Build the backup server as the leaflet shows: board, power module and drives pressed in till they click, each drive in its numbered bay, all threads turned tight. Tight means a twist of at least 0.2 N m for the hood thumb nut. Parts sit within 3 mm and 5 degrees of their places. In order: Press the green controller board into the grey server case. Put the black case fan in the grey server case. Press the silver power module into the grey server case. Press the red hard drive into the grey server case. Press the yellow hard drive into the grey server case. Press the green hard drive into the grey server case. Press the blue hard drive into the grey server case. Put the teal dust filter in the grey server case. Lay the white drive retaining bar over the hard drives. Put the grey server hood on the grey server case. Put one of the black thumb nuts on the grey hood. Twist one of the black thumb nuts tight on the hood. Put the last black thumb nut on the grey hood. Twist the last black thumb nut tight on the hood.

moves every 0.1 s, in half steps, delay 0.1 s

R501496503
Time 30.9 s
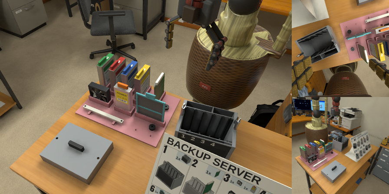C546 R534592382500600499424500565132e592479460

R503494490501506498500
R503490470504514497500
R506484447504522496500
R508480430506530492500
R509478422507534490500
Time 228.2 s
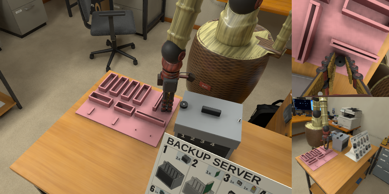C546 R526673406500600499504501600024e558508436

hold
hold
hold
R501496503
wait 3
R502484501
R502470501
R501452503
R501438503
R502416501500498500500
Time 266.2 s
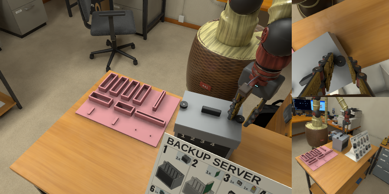C546 R578628356500600499574499432035e595490434

R501496503498460499500
hold
hold
R498498504500500500479
hold
hold
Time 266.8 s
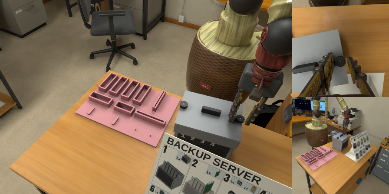C546 R578628356501600499588499453035e595490434

R501496503
hold
hold
hold
hold
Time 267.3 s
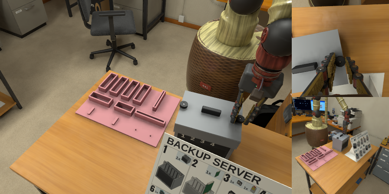C546 R578628356501600499588499453025e595490434

hold
hold
R497496505500528500500
R497496505500558500500
R497496505500584500500
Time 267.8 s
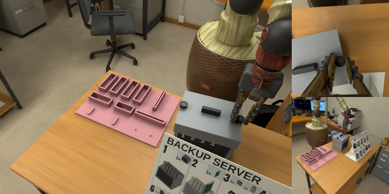C546 R578628356501600499584499446024e595490434

R497496505500600500500
R497496505500606500500
R499496506500606500500
R499494506500608500500
R499494506501608498500
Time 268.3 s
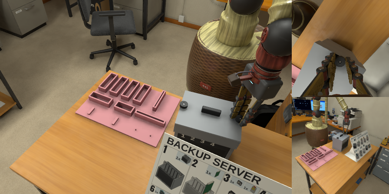C546 R578628355500600498512498401024e595490435

R499494506501608498500
R500494504501608498500
R500494504501608498500
R500494504501608498500
R500494504501608498500
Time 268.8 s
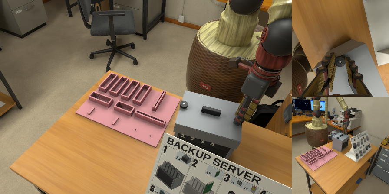C546 R578628356500600498423499436024e595490435

R500494504501606498500
R500494504501606498500
R500494504501608498500
R501494503499608497500
R501494503499608497500
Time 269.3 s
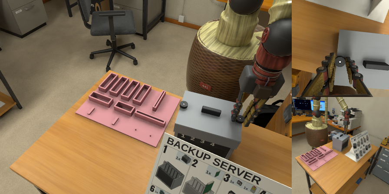C546 R578628356499600499404500529024e595490435

R501494503499608497500
R501494503499606497500
R499494502498606499500
R499494502498608499500
R499494502498608499500
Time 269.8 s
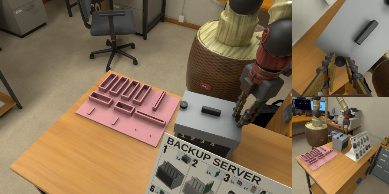C546 R578628356500600499472501596024e595490434

R499494502498608499500
R499494502498608499500
R498494504500606500500
R496492504500592500500
R497492505500572500500
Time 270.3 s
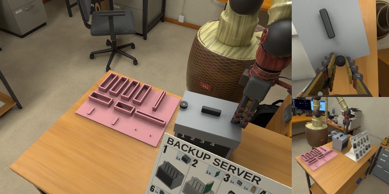C546 R578629355501600499564500577024e595490434

R497492505500544500500
hold
hold
hold
R497492505501504503511
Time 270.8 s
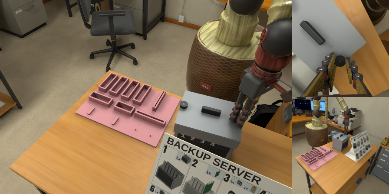C546 R578629355501600498585500552024e595490434

hold
hold
hold
hold
R500494504500502500500
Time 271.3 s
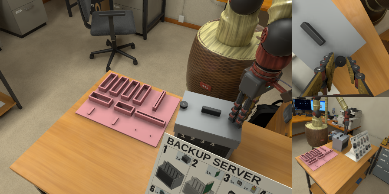C546 R578628356500600499586501551034e595490435

hold
hold
hold
hold
hold
R500472504500500500525
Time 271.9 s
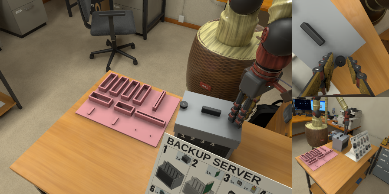C546 R578628356500600499586500550035e595490434

R498444504
R499416502
R500404504
R501400503
R499406502
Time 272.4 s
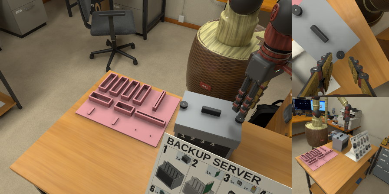C546 R578612356500600498586501550044e597485443

R499424502
R499446502
R499472502
hold
hold
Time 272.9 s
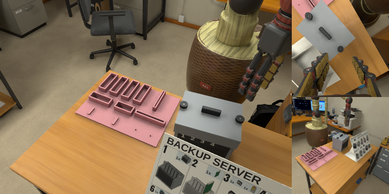C546 R578595356500600499586500550060e598481450

R500496504
hold
hold
hold
hold
